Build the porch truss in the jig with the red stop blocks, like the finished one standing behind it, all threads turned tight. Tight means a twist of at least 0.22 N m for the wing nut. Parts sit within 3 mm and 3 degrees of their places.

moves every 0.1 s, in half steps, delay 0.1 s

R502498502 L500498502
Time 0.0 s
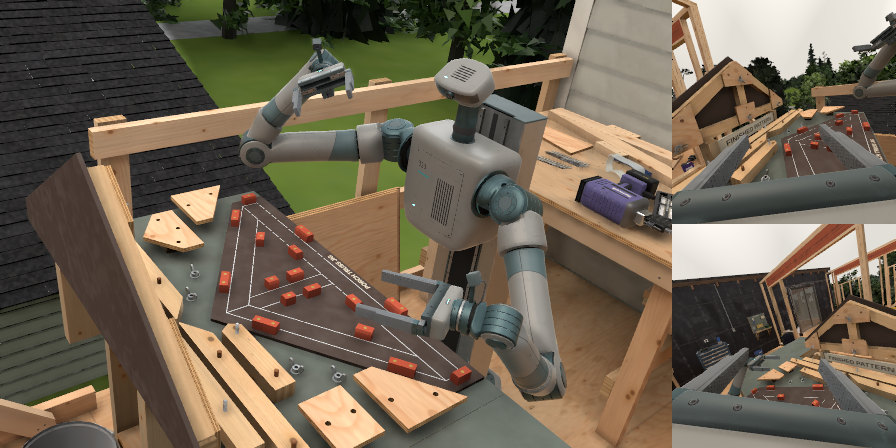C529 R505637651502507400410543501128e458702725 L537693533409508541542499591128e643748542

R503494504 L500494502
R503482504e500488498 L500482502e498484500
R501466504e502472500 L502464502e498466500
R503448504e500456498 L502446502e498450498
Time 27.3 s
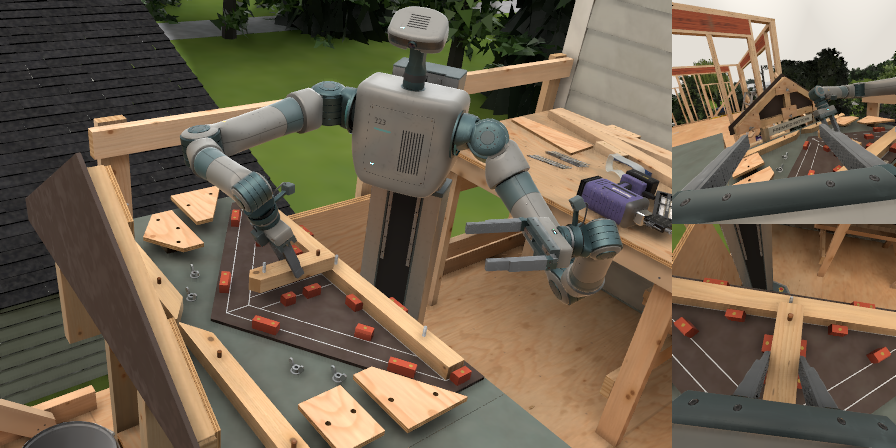C529 R496724595537589527560499420049e430673652 L589666543401508488487499599128e674722607

R498504502
R498514502e503500495
R500520502e504506497
R500520502
R500520502
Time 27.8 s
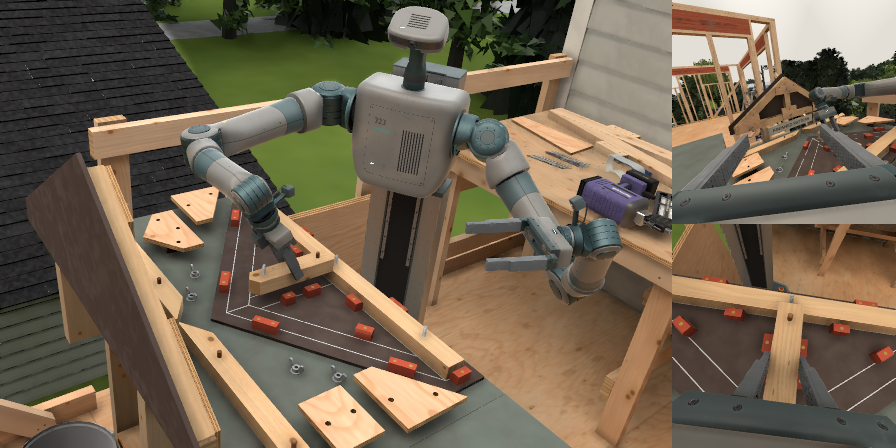C529 R496727595537589527560500420049e430673652 L589666543401508488487499599128e674722607

R499524504
R499528504
R501530504
R500528502
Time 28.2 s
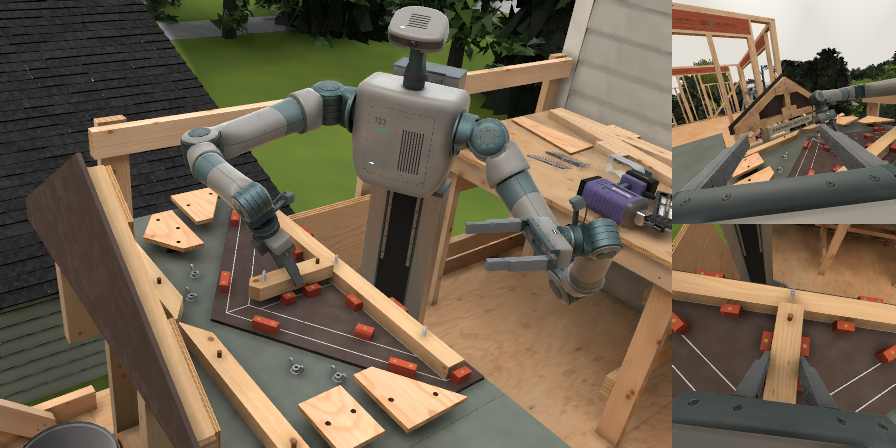C529 R496732595537589527560500420049e430676652 L589667543401508488487499599128e674722607

R500522502
R498514502
R499504504
hold
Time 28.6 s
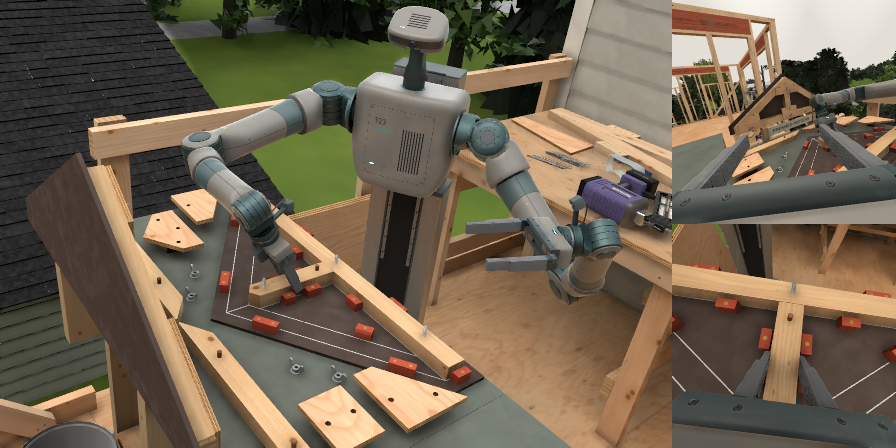C529 R496736595537589527560500420049e431678652 L589667543401508488487499599128e674722607

hold
hold
R500500502500500500512
hold
R500500502
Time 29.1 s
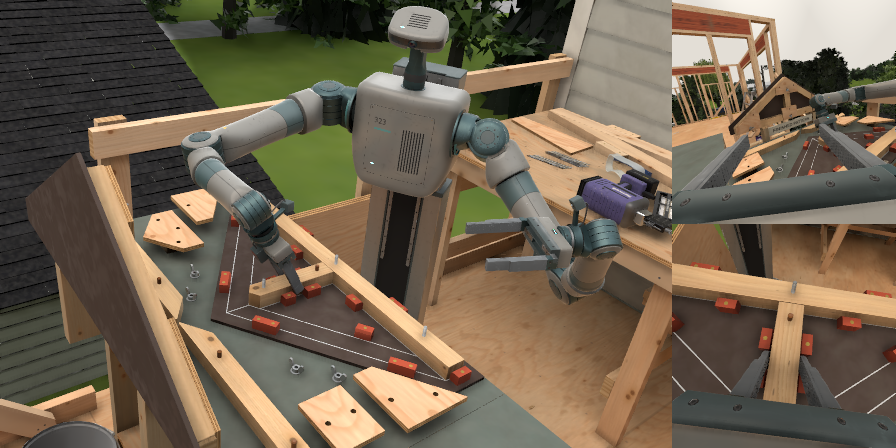C529 R496736595537589527560500420061e431678652 L589667543401508488487499599128e674722607

hold
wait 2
R499466504
R494434503
R478404505498510500500
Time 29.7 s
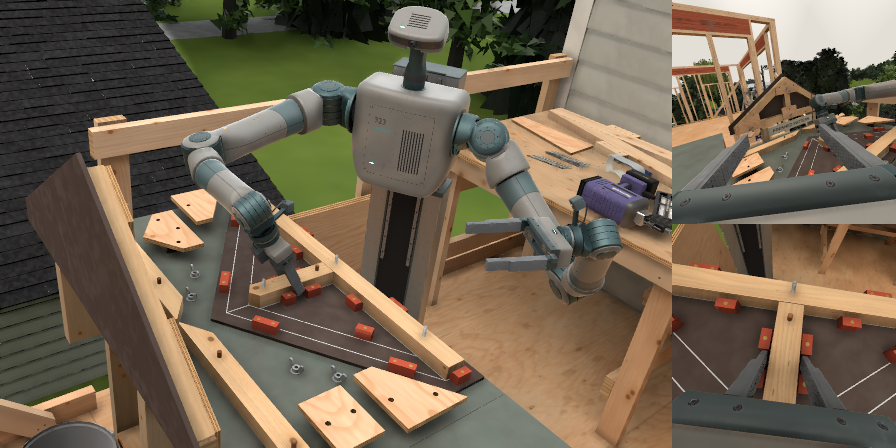C529 R496733595537589527560500420061e430676652 L589667543401508488487499599128e674722607

R457400508500520500503
R421424511500538500500
R395456513500550500500
R375484515500560500500e431488600
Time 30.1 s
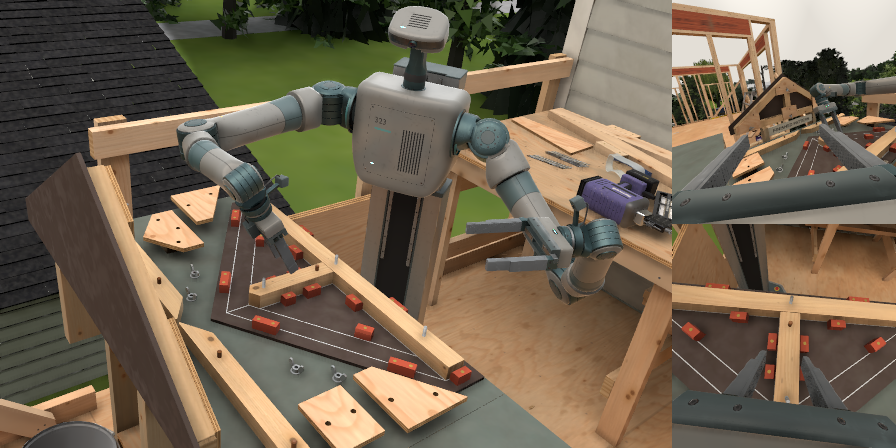C529 R487718596540589521548500412064e423669661 L589667543401508488487499599128e674722607

R369494516500562498500e437490600
R367498516500564498500
R367498514500564498500
R365500515500564500500
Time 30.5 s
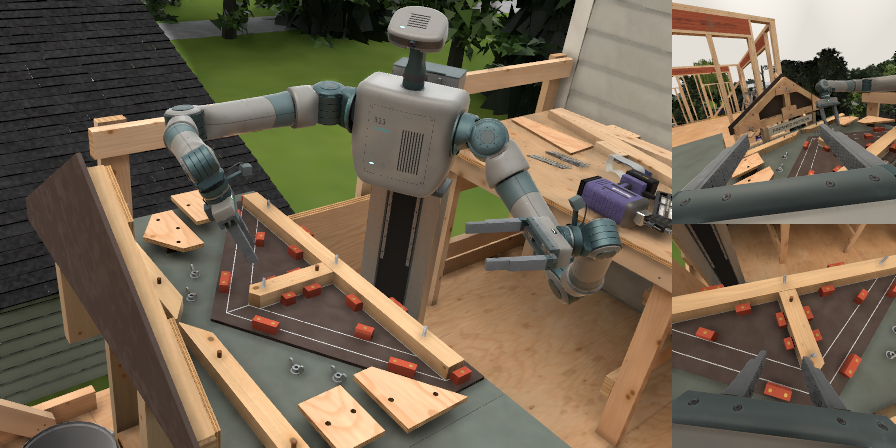C529 R467717598545589507517499401064e414668675 L588666544401508488487499599128e674722607

R365498515500562500500
R365500515500562500500
R365498515500562500500
R363498515500564500500
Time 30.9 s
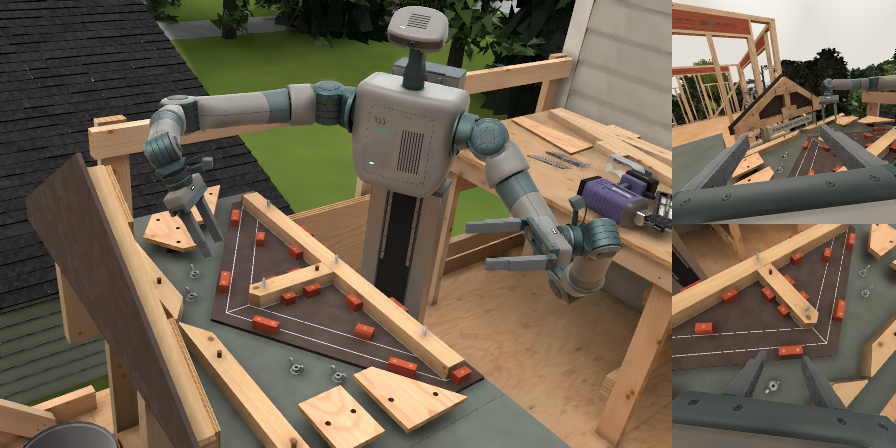C529 R441718601545589487474500404064e406668696 L589666544401508488487499599128e674722607

R362498513500564500500e485490567
R363498515500562500500e488486558
R365500515500562500500e491488552
R379510515500556502500e494498543
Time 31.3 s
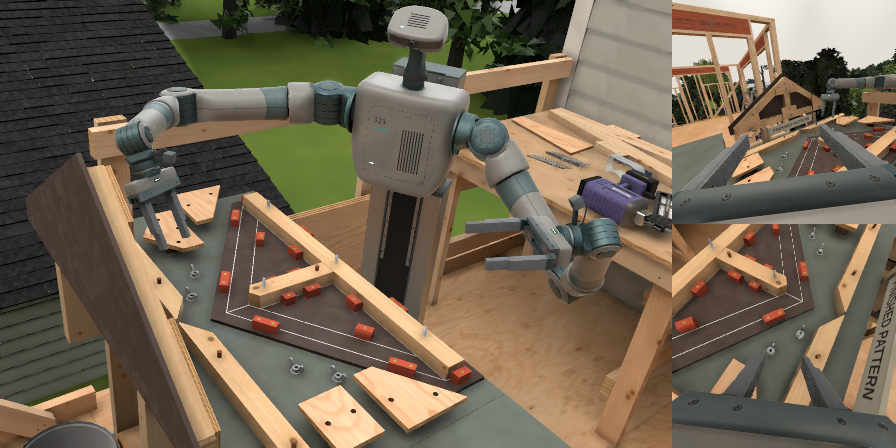C529 R419718603539588474443500418064e404666705 L588666544401509488487499599128e674722607

R401522512498546502500
R435532509498530502500
R464534505
R486524502500506500500
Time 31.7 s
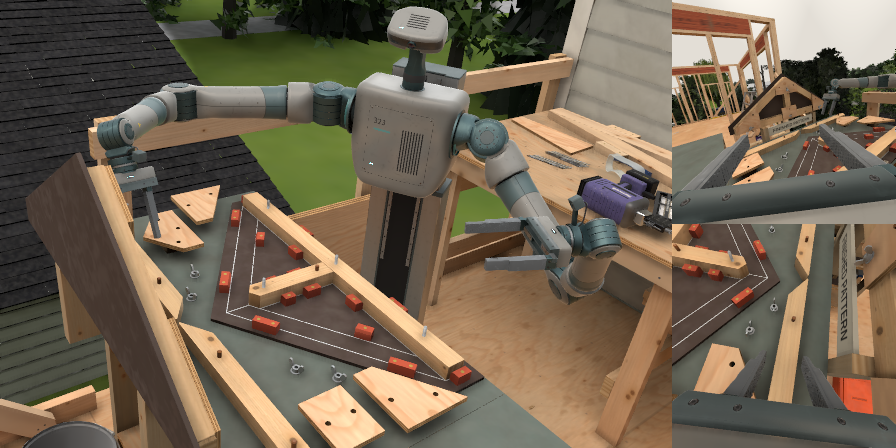C529 R401721605529588463422500438064e403667712 L588666544401509488487499599128e674723607

hold
R502502502
hold
hold
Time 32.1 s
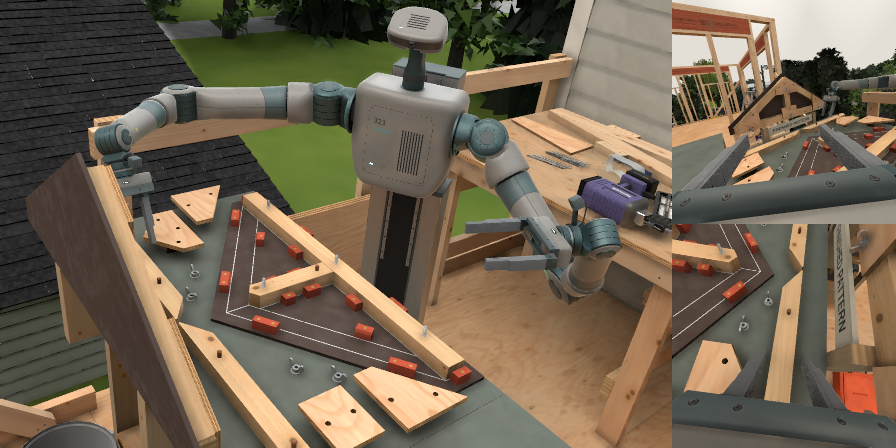C529 R399724605528588463420500440064e403668712 L588666544401509488487499599128e674723607

hold
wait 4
R502520502
R504542501
R504562501
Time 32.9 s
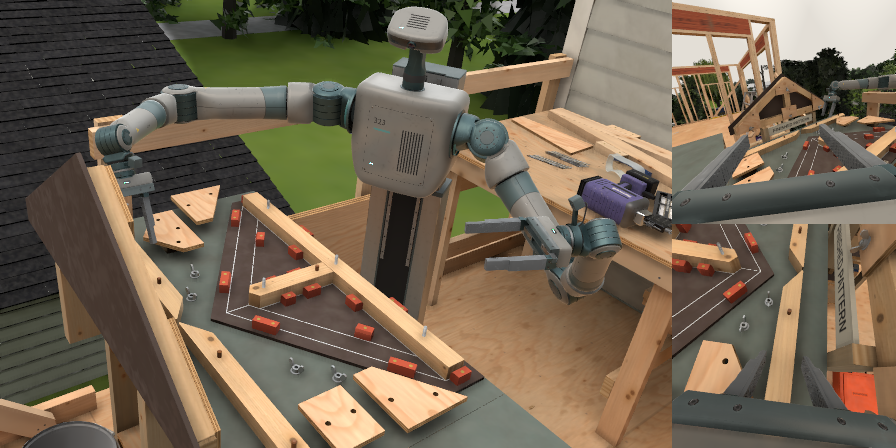C529 R399726605528588463420500440064e403669712 L588666544401509488487499599128e674723607

R502566500
R500560502
R500548502
R502528502
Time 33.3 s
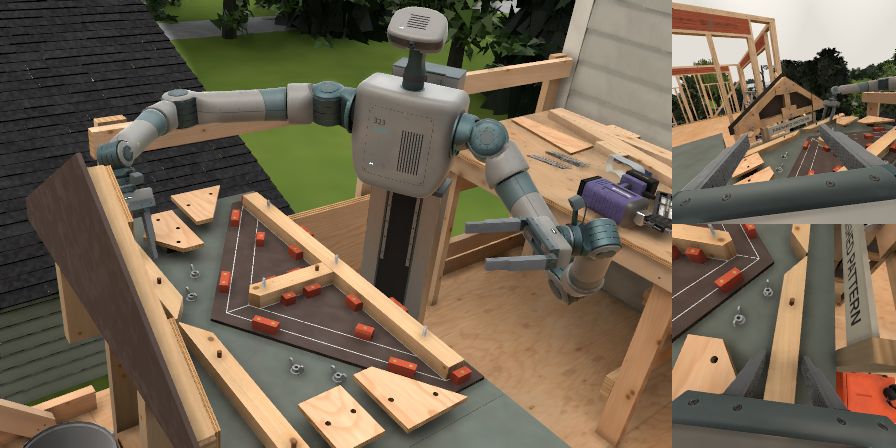C529 R399736605528588463420500440064e404672712 L588666544401509488487499599128e674723607

hold
R502502502
R502498502500500502460
R500498502500500502460
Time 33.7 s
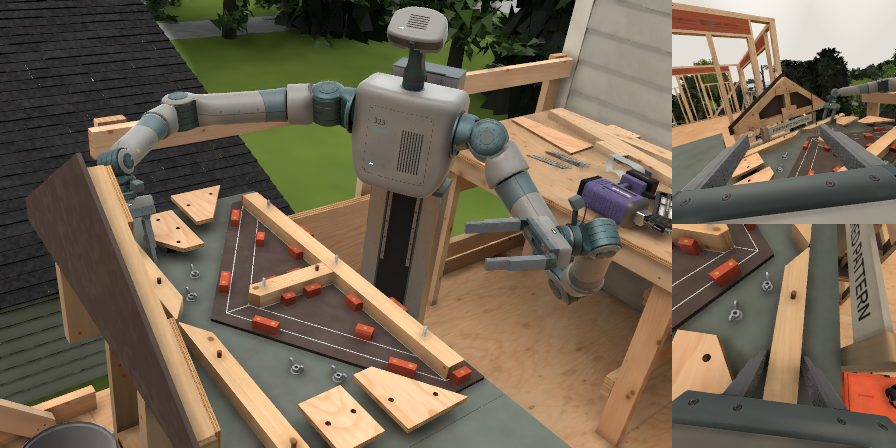C529 R399740605528588463420500440064e404674712 L588666544401509488487499599128e674723607

R500498502500500500460
R500498502500500500490
R500498502500500500490
R500498502500500500490
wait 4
R500466500
R502432500
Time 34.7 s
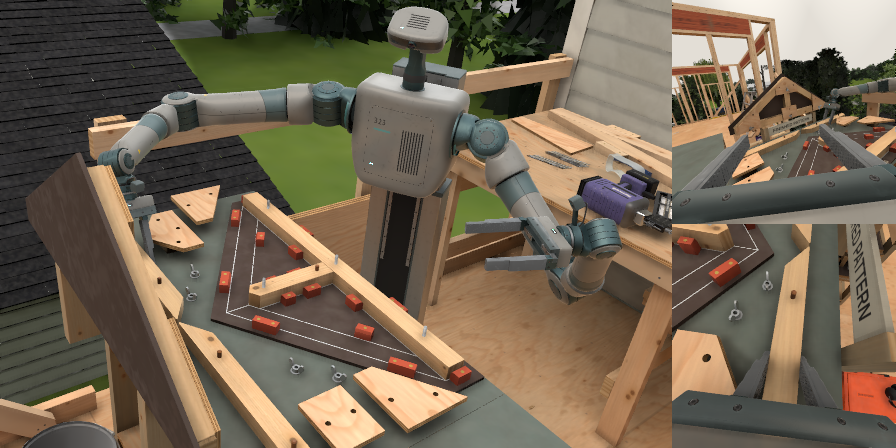C529 R399740605528589463420500440050e404674712 L588666544401509488487499599128e674723607

R506392497
R516376498498498500500
R546390483498494500500
R578418469498488500500e503474463
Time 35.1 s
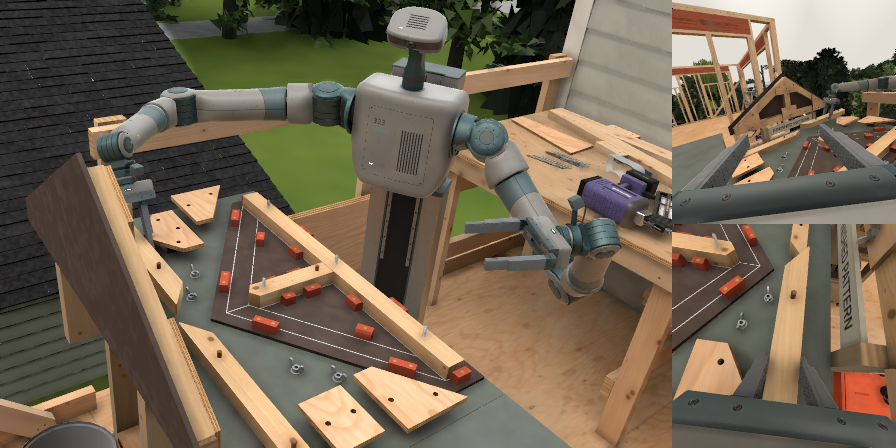C529 R400724604528589463420500439050e403667711 L588666544401509488487499599128e674723607

R607456455500484500500e507484449
R620480449500484498500e509492446
R626492448500484498500
R626494450498482498500
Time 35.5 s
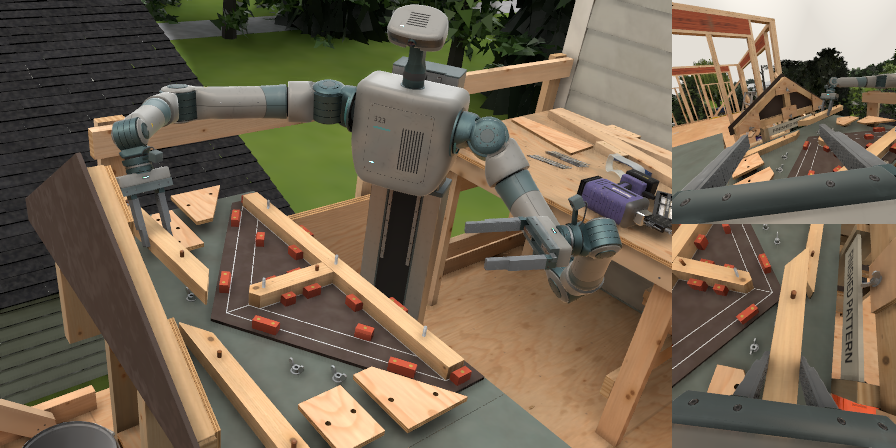C529 R418716596531589466426500433050e404665703 L588667543401509488487499599128e674722607

R626494450498482500500
R624494450500482500500
R624496450500482500500
R626494448500482498500
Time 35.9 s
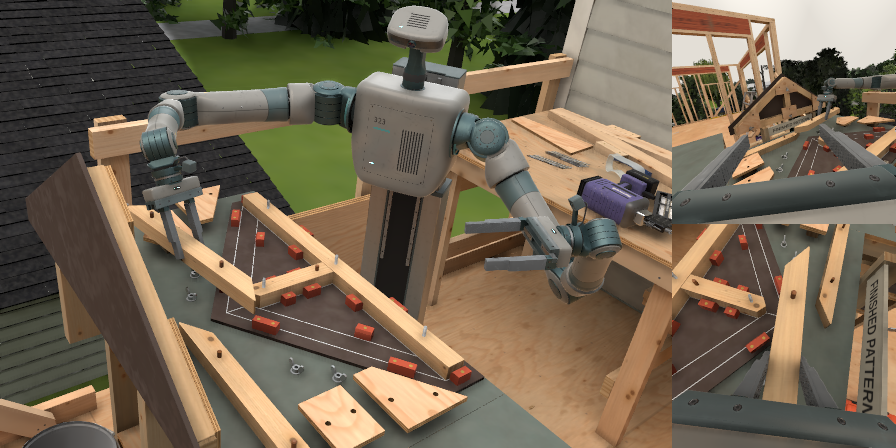C529 R440716587534589469433500425050e408666690 L588666544401509488487499599128e674722607

R624496448498484498500e533502415
R624496450498484498500e538500410
R624494450498484500500e544498407
R626494450500482500500e550502406
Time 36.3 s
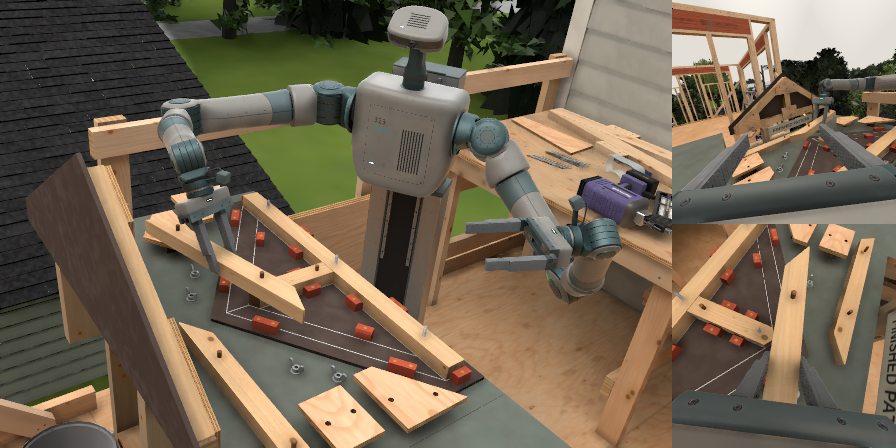C529 R462716577537589473441500419050e414666675 L588666543401509488487499599128e674722607

R624494450500482500500e554500408
R624496450500482498500e560502407
R622496451498484498500e564502408
R622496451498484500500e570502409
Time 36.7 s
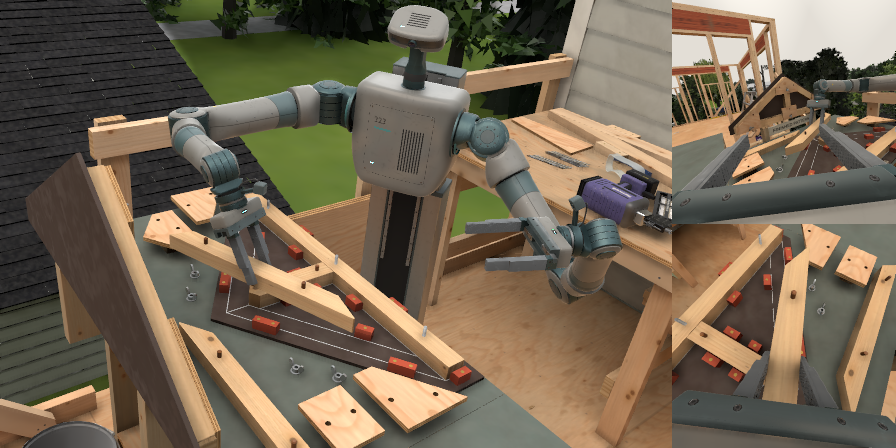C529 R484716568540589477450500413050e424666659 L589667543401509488487499599128e674722607

R622496451498484500500e578502408
R622494451500484500500e584498410
R622498451500484498500e589502415
R617506453498484498500e590506421
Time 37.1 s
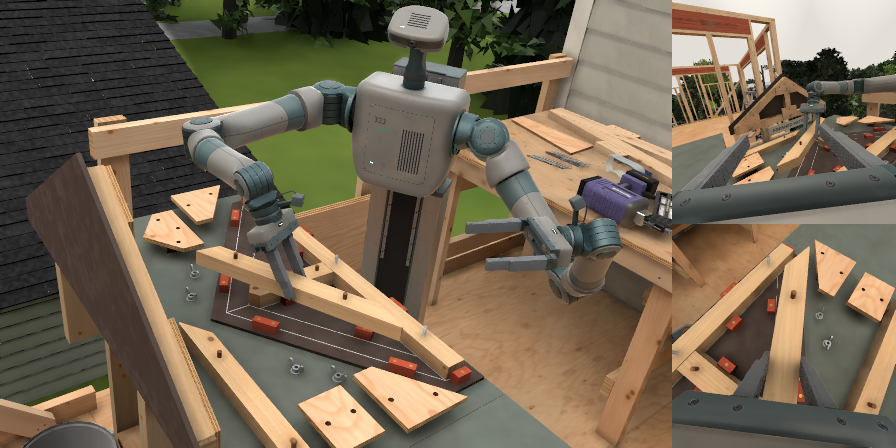C529 R505717559542589482459500409050e438666644 L589667543401508488487499599128e674723607

R596524462498486498500e576514439
R567546475498490500500
R537550487
R516542496
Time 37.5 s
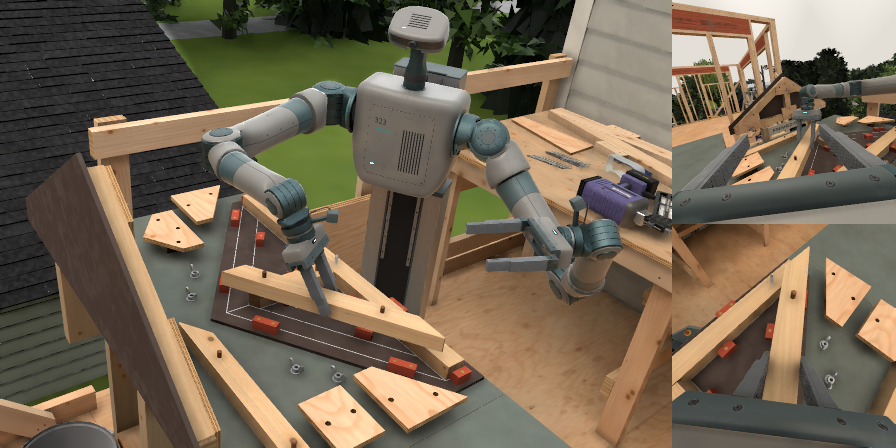C529 R521722552544589485467500406050e448669635 L589667543401508488487499599128e674723607

R502522502
R499508504
hold
hold
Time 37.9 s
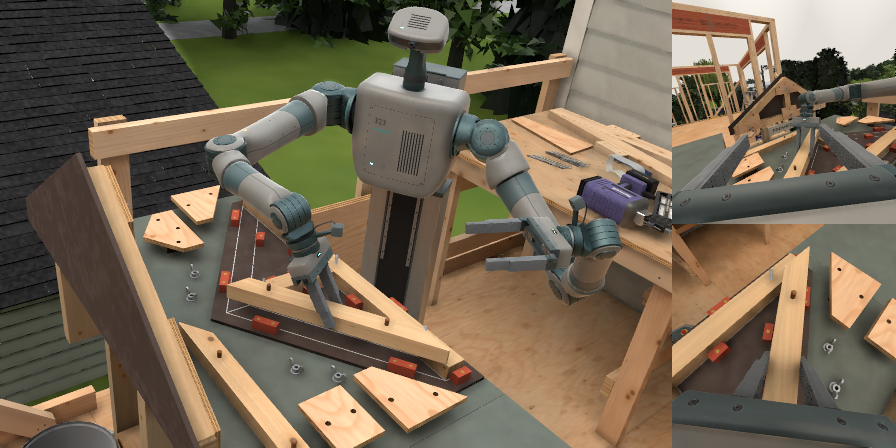C529 R523727551544589485467500406050e449671635 L589666543401508488487499599128e674722607

hold
hold
R497494505
hold
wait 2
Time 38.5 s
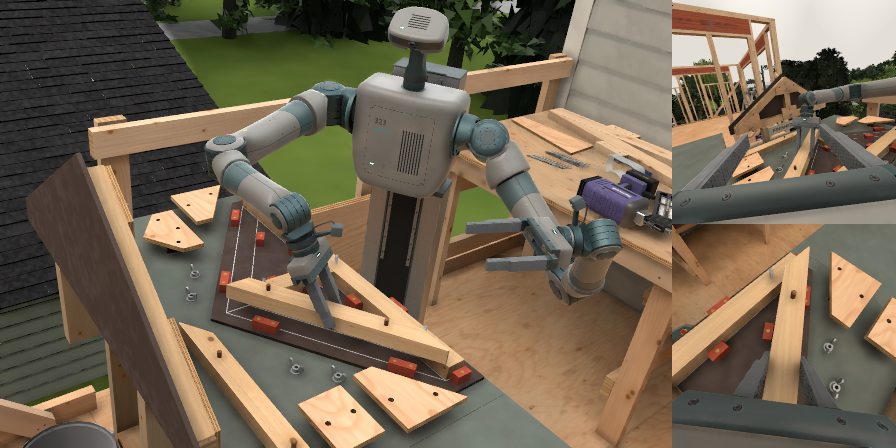C529 R522727552544589485467500406050e449671635 L589667543401508488487499599128e674723607

R498502502
R497510505
R499516506
R499518506
R501520506
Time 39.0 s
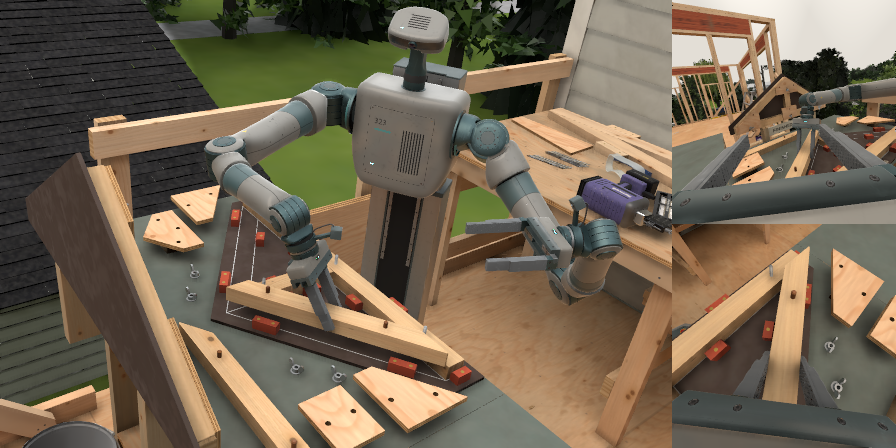C529 R522730552544589484467500406050e449673636 L589667543401508488487499599128e674723607

R499522504
R501526504
R500528502
R500526502
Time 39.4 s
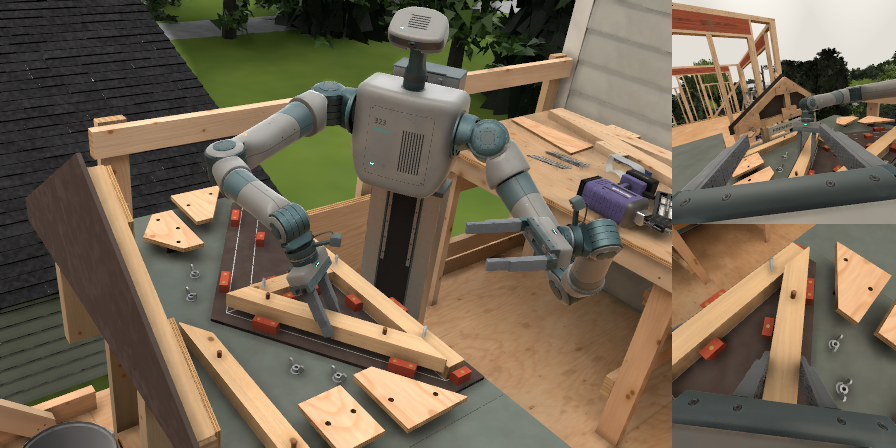C529 R522735552544589485467500406050e449676636 L589667543401508488487499599128e674723607

R498520502
R498510502
hold
hold
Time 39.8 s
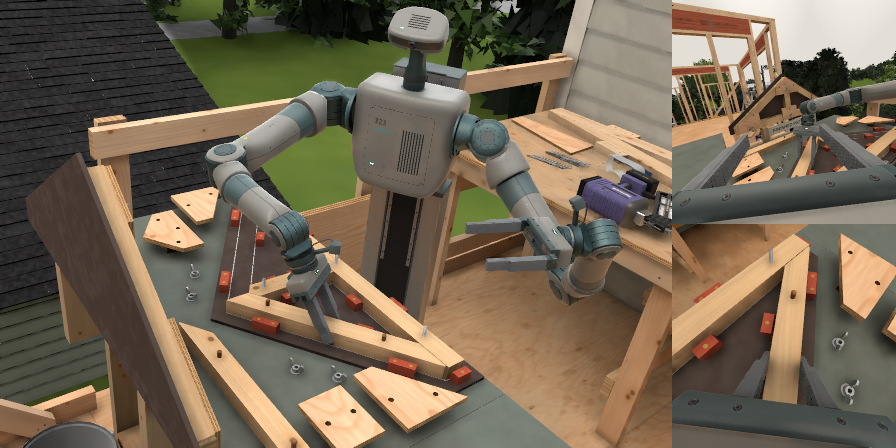C529 R522738552544589485467500406050e449678636 L589666543401508488487499599128e674723607

R500500502500500500512
hold
hold
R499498504
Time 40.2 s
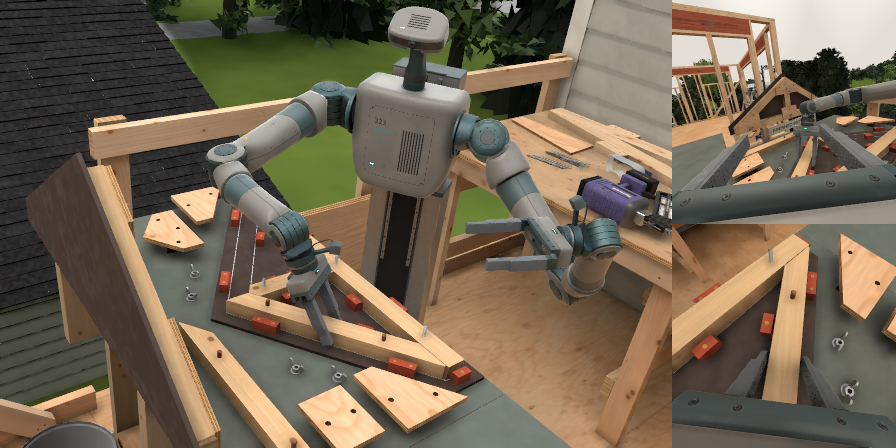C529 R523738552544589485467500406062e450678636 L589667543401508488487499599128e674723607

hold
hold
hold
R500464502 L486518488504484483500
R500428502 L472538474507466467500
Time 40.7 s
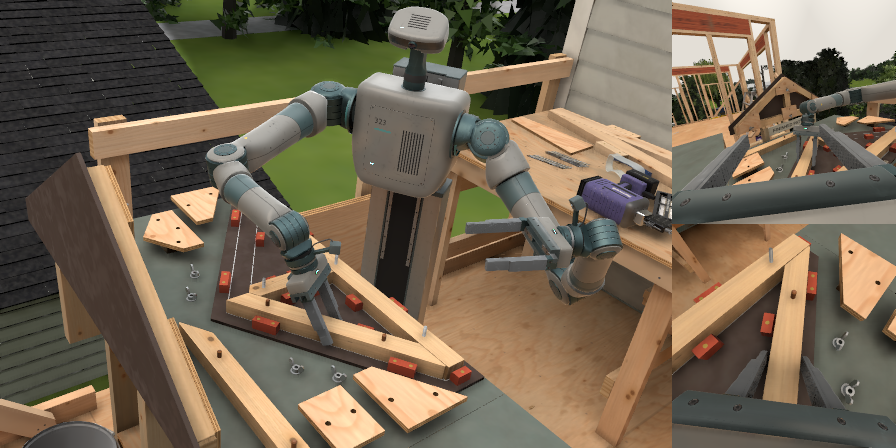C529 R523737552544589485467500406062e449677636 L588667543402511486485499599128e674722607

R500392502 L462558471513450450500
R499378504 L461570481520440441500e537422475
R499384504 L468576500528434438500e512418454
R498402502 L475578524534430439500e475424433
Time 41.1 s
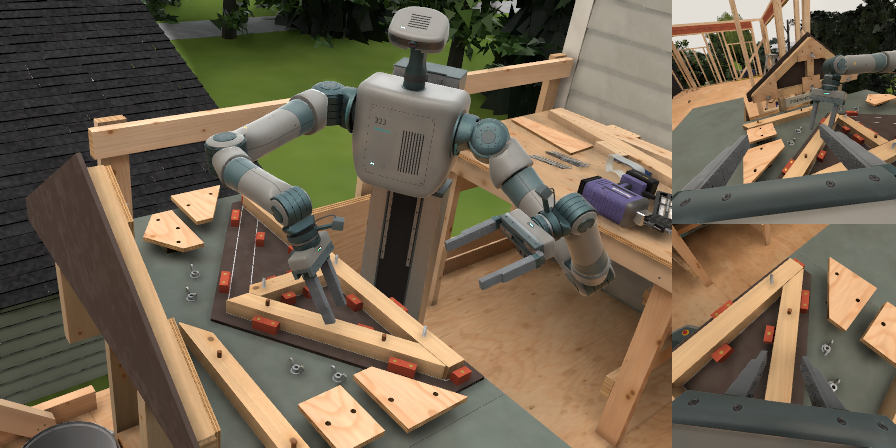C529 R523718552544589484467500406062e449666635 L581679539420544460454498589128e681710604

R498440502 L485576555539430444500e438432418
L493572582545430449500e408438408
L498566605548434455500e409430412
L504558617547440461500e419420422
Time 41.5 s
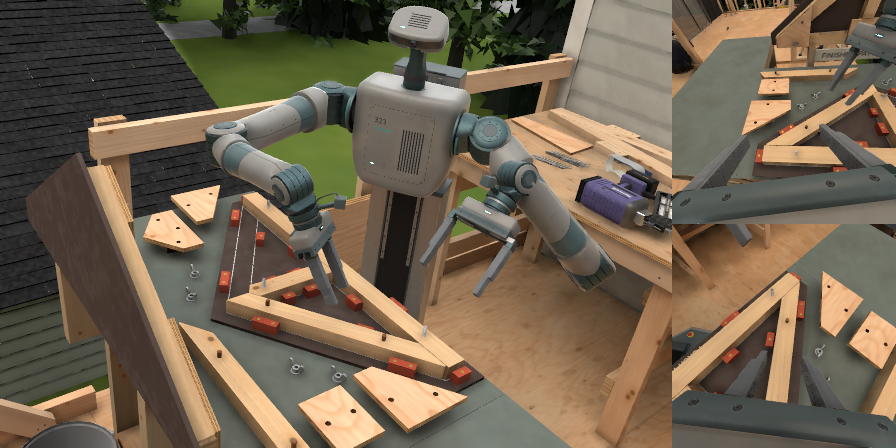C529 R522710552544589485467500406062e449662634 L579693551459576450421498562128e669698589

L507546612540452470500e448410443
L510536598533462479500e472414461
L509522563523478489500e491440481
L505510534513490494500e495470491
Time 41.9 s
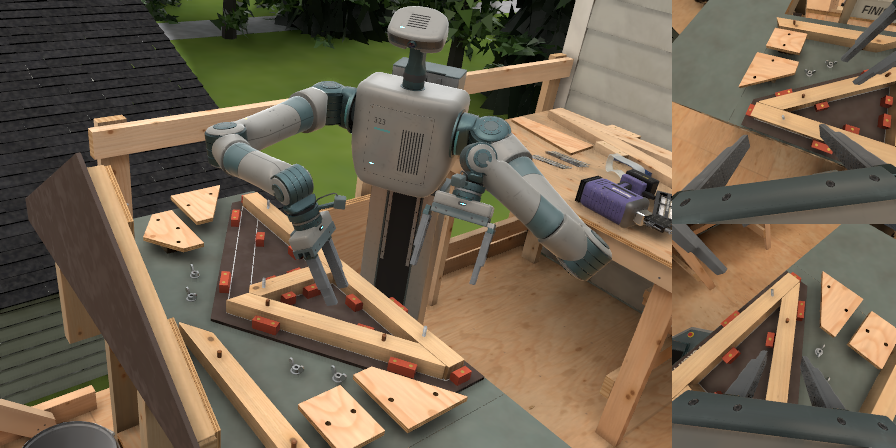C529 R523710552544589485467500406062e449662634 L580700567483589459408500540128e663684581

Le502492498
hold
hold
hold
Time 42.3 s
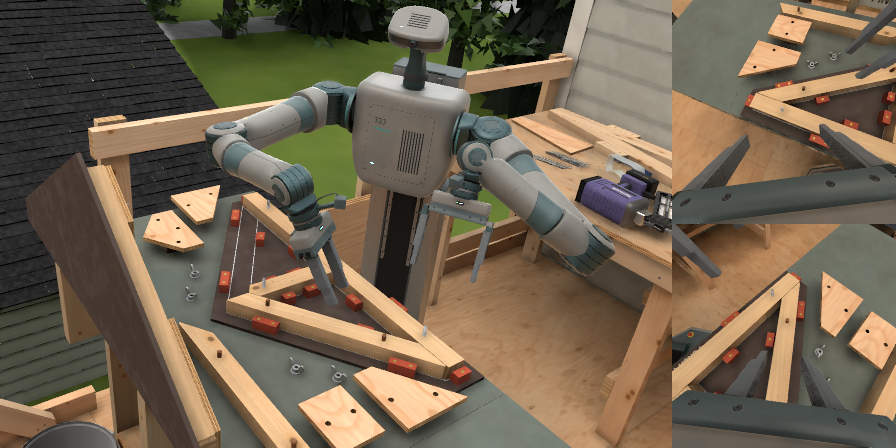C529 R523710552544589485467500406062e449662634 L581701568484591461408500539128e663683581

hold
L499496506
L497496506
hold
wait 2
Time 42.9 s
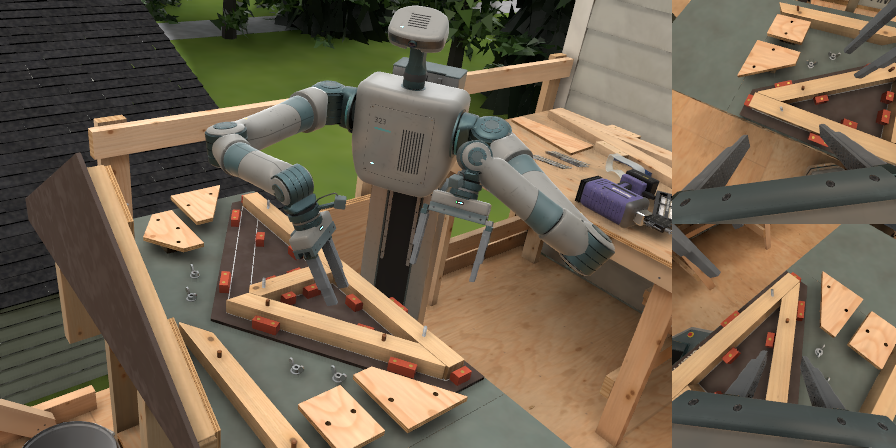C529 R523710552544589485467500406062e449662634 L580700569484591461408500539128e662683581

hold
B500502495
B500507485
B501513472
B501518461
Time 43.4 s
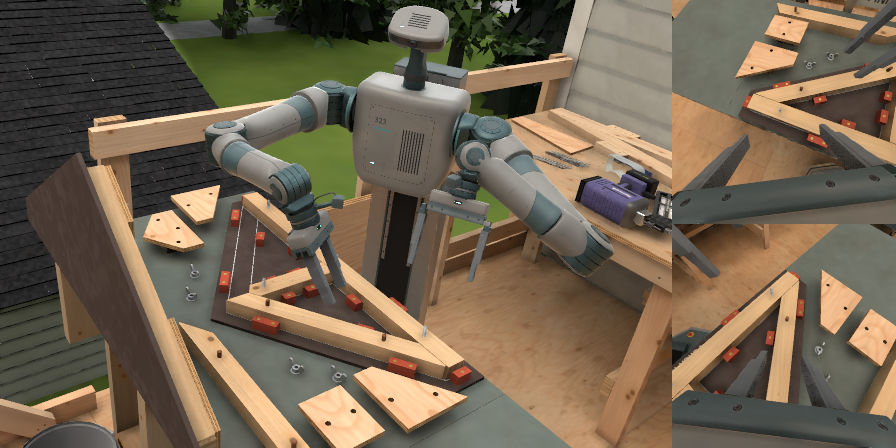C529 R519710553543589483464500407062e448662639 L577700568483591461409500542128e659683576

B501522451
B502526442
L501496504 B503529434
B503532428
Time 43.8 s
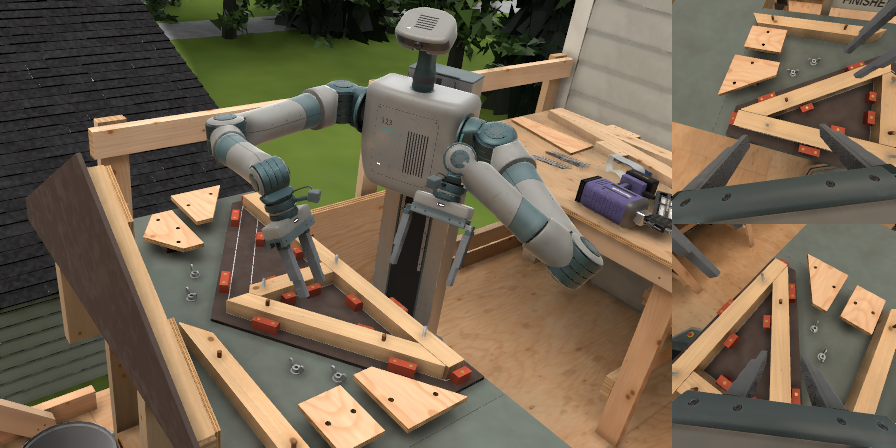C529 R503710558540589477450500413062e446662655 L563700564477591465417500555128e643683558

B503533425
B503534423
B503534422
B503534424
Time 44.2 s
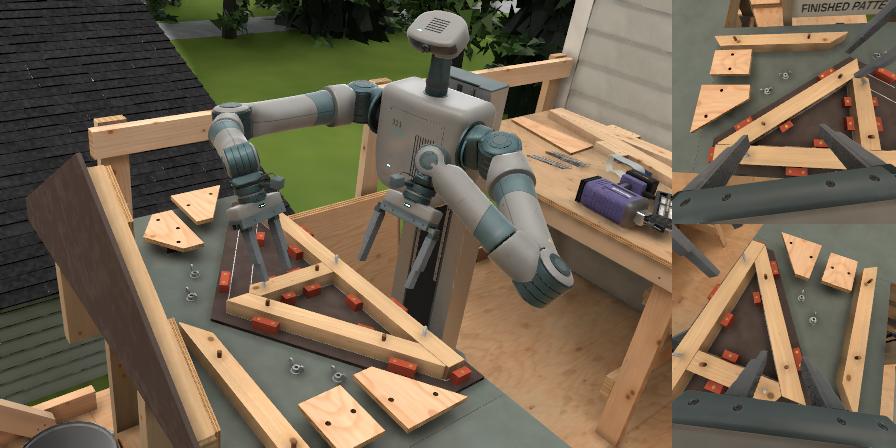C529 R482710570534589468432500427062e448662679 L541700562469591471431500573128e618682538

B503532428
B503530434
B502526441
B501522449
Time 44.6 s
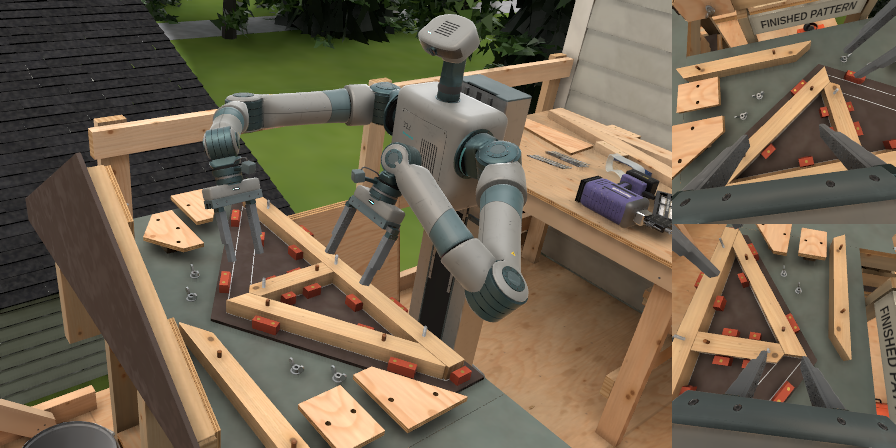C529 R466710584527589462419500441062e453662694 L524700565464591477446500584128e598682528

B501517459
B501513471
B500508483
hold
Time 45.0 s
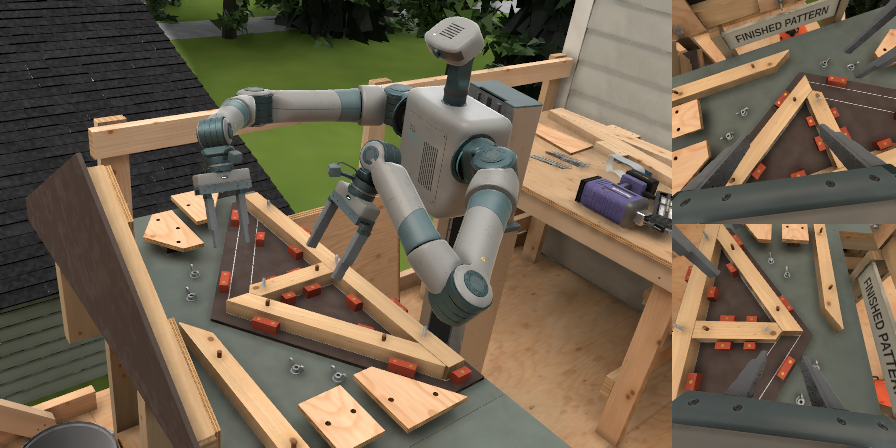C529 R458710595522589459412500452062e458662706 L512700569462591482458500591128e580682523

hold
hold
hold
hold
